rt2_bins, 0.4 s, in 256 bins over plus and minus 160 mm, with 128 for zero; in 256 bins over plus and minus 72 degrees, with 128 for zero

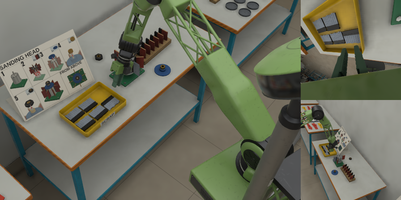R 837 160 101, -12 42 -90, 24 -86 -44, 20. Base. Camera -320 775 1506, 53 -38 -76, -56 -83 3

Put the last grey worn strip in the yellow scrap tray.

0 160 51 173 102 121 129 207 128 128 128
